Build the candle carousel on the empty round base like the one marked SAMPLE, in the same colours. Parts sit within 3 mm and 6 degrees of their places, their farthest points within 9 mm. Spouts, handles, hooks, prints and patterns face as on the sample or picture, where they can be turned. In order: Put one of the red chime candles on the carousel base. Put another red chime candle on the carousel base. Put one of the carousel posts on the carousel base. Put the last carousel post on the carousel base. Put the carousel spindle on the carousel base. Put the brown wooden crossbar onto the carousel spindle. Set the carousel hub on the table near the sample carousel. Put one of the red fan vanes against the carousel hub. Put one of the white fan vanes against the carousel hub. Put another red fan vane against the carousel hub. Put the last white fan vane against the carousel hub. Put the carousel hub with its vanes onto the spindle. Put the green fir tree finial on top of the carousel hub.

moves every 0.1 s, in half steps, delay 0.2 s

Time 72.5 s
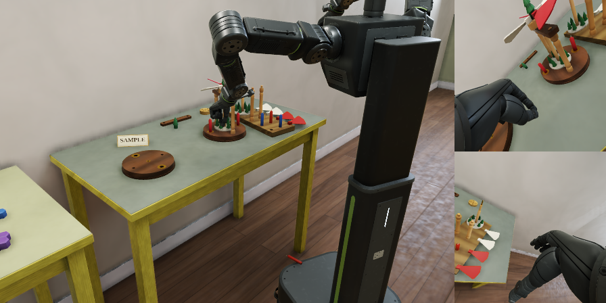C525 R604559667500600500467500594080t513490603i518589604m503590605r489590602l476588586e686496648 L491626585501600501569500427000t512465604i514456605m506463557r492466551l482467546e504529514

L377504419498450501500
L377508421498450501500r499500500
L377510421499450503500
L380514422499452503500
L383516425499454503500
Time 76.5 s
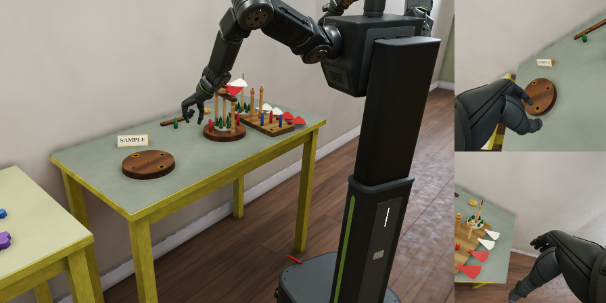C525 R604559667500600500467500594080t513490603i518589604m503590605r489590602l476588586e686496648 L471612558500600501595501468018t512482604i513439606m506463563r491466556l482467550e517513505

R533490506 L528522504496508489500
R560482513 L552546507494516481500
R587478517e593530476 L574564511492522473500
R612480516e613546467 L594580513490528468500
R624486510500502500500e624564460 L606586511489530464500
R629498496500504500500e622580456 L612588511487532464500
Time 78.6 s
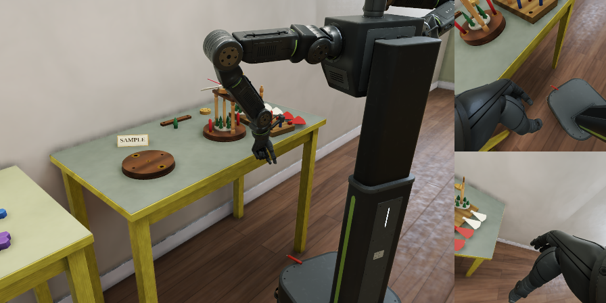C525 R645559667500600500471500596080t513490603i518589604m503590605r489590602l476588586e727524633 L543652558544584468531452418018t512482604i513439606m506463563r491466556l482467550e497545521

hold
hold
hold
L499500498
L497502499
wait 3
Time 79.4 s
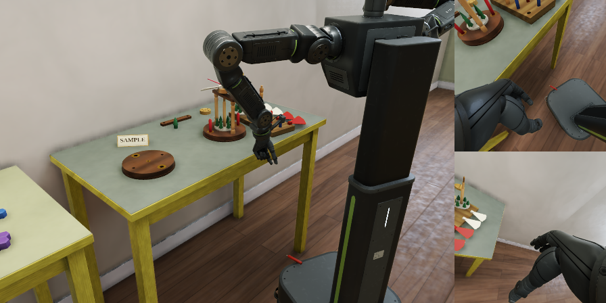C525 R645559667500600500471500596080t513490603i518589604m503590605r489590602l476588586e727524633 L543652558544584468530452418018t512482604i513439606m506463563r491466556l482467550e497545521

hold
R502502499 L501502497
R502508499e500508500 L501508497e500508500
R501518497e500516500 L501516497e500516500
R501526497e500526500 L502526499e500526500
R501534497e500534500 L500534500e500534500
R501542497e500542500 L500542500e500542500
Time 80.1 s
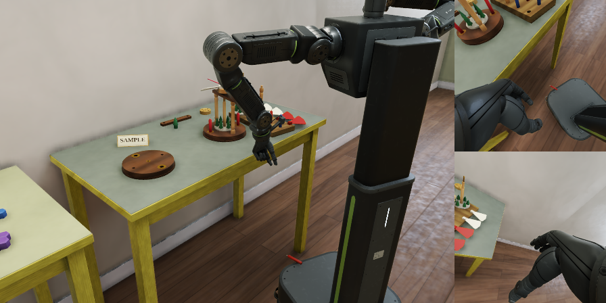C525 R645561667500600500471500596080t513490603i518589604m503590605r489590602l476588586e727526633 L542654557544584468530452417018t512482604i513439606m506463563r491466556l482467550e497547521

R501550497e500548500 L501550497e501550502
R502558499e500554500 L501558497e499558503
R502560499e500556500 L501560497e499560503
R502558499e500558500 L502558499e499560503
R501560497e501558502 L502560499e500560500
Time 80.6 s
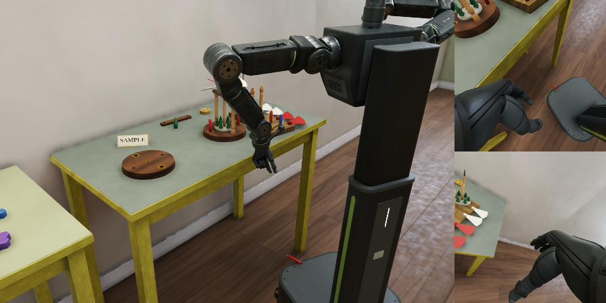C525 R645570667500600500471500596080t513490603i518589604m503590605r489590602l476588586e727536633 L542664557544584468530452418018t512482604i513439606m506463563r491466556l482467550e497557522

R501554497e501554502 L502554499e500556500
R501550497e500550500 L500550500e500550500
R501548497e500550500 L499550498e500550500
R501548497e500550500 L501550497e500550500
R502548499e500550500 L502548499e500548500
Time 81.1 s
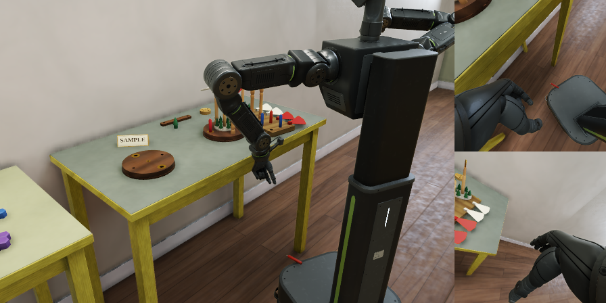C525 R645582667500600500471500596080t513490603i518589604m503590605r489590602l476588586e727547633 L542675558544584468530452418018t512482604i513439606m506463563r491466556l482467550e497568522

R502548499e500550500 L502548499e500548500
R502548499e500550500 L500548500e500548500
R501550497e500550500 L499548498e500550500
R501550497e500550500 L499550498e500550500
R501548497e500548500 L501548497e500548500
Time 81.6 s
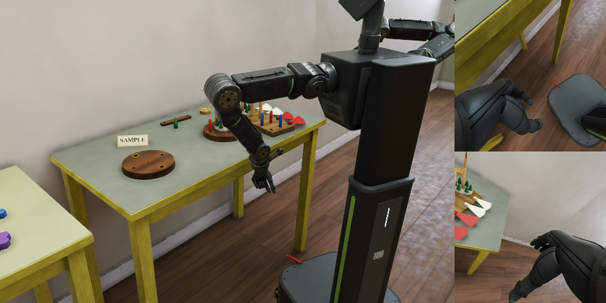C525 R645592667500600500471500596080t513490603i518589604m503590605r489590602l476588586e727557634 L543685558544584468530452418018t512482604i513439606m506463563r491466556l482467550e497578522

R501544497e500546500 L502544499e500546500
R501546497e500546500 L502546499e500546500
R502544499e500546500 L500544500e500546500
R500544500e500546500 L500544500e500546500
R500548500e500550500 L500550500e500550500
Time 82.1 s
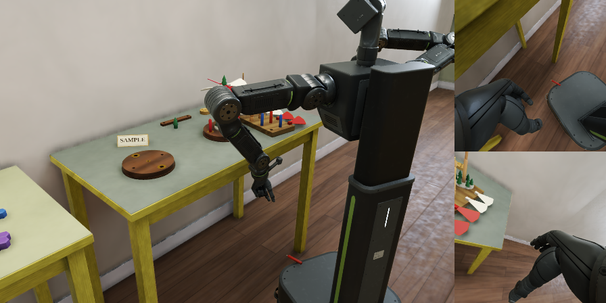C525 R645601667500600500471500596080t513490603i518589604m503590605r489590602l476588586e727566634 L543695557544584468530452418018t512482604i513439606m506463563r491466556l482467550e497588522

R501552497e500554500 L501552497e500554500
R501554497e500554500 L501554497e500554500
R501554497e500554500 L501554497e500554500
R501554497e500554500 L502554499e500554500
R502552499e500554500 L502552499e500554500
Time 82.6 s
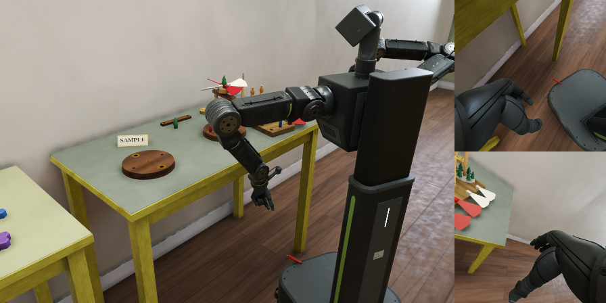C525 R645612667500600500471500596080t513490603i518589604m503590605r489590602l476588586e727577634 L542705557544584468530452418018t512482604i513439606m506463563r491466556l482467550e497598522

R502552499e500552500 L500552500e500552500
R502548499e500548500 L500548500e500548500
R501544497e500546500 L500544500e500544500
R501544497e500546500 L501544497e500544500
R501546497e500546500 L501546497e500546500
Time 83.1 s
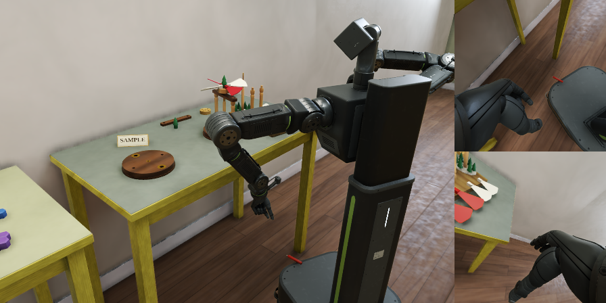C525 R645622667500600500471500596080t513490603i518589604m503590605r489590602l476588586e727587634 L542716558544584468530452418018t512482604i513439606m506463563r491466556l482467550e497609522

R500544500e500546500 L501544497e500546500
R500548500e500548500 L500548500e500548500
R500550500e500550500 L500550500e500552500
R501550497e500552500 L500550500e500552500
R501550497e500552500 L502550499e500552500
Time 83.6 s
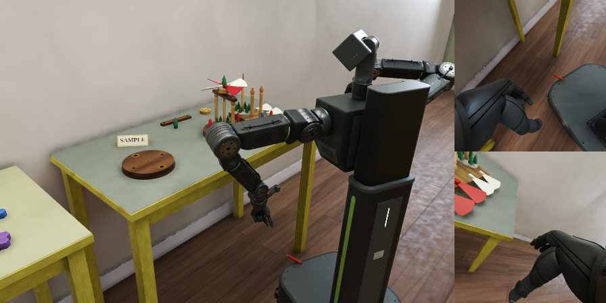C525 R645631667500600500471500596080t513490603i518589604m503590605r489590602l476588586e727596634 L542725557544584468530452418018t512482604i513439606m506463563r491466556l482467550e497618522

R501550497e500552500 L501550497e500550500
R501552497e500552500 L501552497e500552500
R502550499e500550500 L500550500e500550500
R502546499e500548500 L500548500e500548500
R502546499e500546500 L500546500e500546500
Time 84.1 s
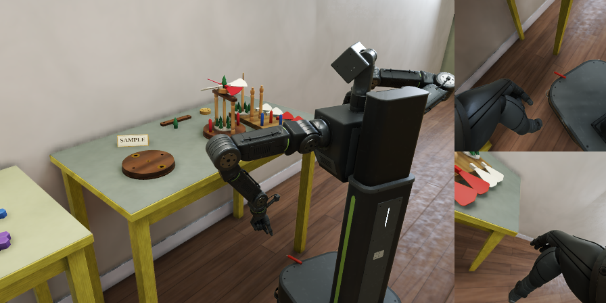C525 R645642667500600500471500596080t513490603i518589604m503590605r489590602l476588586e727607634 L542735557544584468530452418018t512482604i513439606m506463563r491466556l482467550e497628522

R501544497e500546500 L502544499e500546500
R499546498e500546500 L502546499e500546500
R499546498e499548498 L502548499e501548497
R500544500e499550498 L499546498e501546497
R502540499e499546498 L499540498e501540496
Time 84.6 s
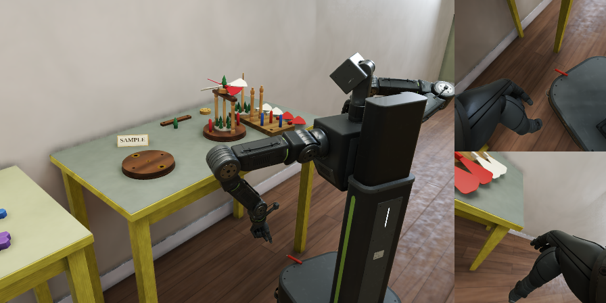C525 R645651667500600500471500596080t513490603i518589604m503590605r489590602l476588586e727616634 L543745558544584468530452417018t512482604i513439606m506463563r491466556l482467550e497638522

R502532499e499538498 L500530500e501532497
R501522497e500526500 L502522499
R501514497 L500514500
hold
hold
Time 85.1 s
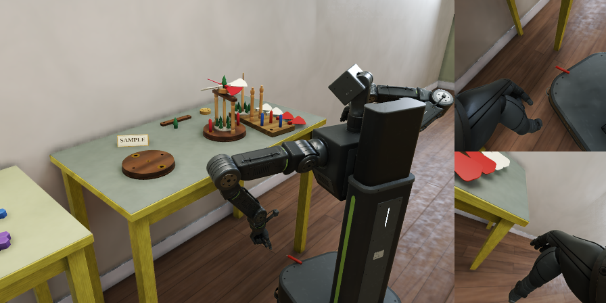C525 R645658667500600500471500596080t513490603i518589604m503590605r489590602l476588586e727623633 L543752557544584468530452417018t512482604i513439606m506463563r491466556l482467550e497644522

hold
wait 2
R500506500e500506500 L502506499e500508500
R500518500e500518500 L502518499e500518500
R502532499e500534500 L502532499e500534500
R501546497e500546500 L499546498e500546500
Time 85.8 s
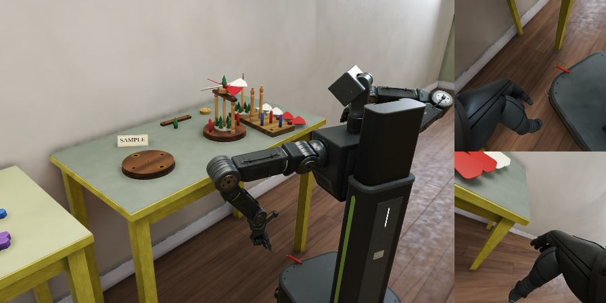C525 R645659667500600500471500596080t513490603i518589604m503590605r489590602l476588586e727625633 L542753557544584468530452417018t512482604i513439606m506463563r491466556l482467550e497646522

R501560497e500556500 L499560498e499560503
R501566497e501560502 L500566500e499566503
R500560500e501556502 L502560499e499560503
R500554500e500554500 L502556499e500556500
R502554499e500554500 L500554500e500554500
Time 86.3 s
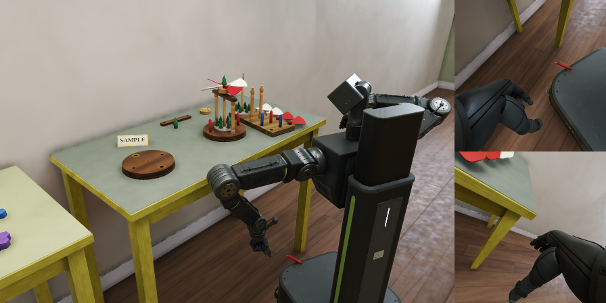C525 R645670667500600500471500596080t513490603i518589604m503590605r489590602l476588586e727635634 L542763557544584468530452418018t512482604i513439606m506463563r491466556l482467550e497657522

R501552497e500554500 L500552500e500552500
R501550497e500552500 L500550500e500550500
R502552499e500552500 L500552500e500552500
R500550500e500550500 L500550500e500552500
R500552500e500552500 L500552500e500552500
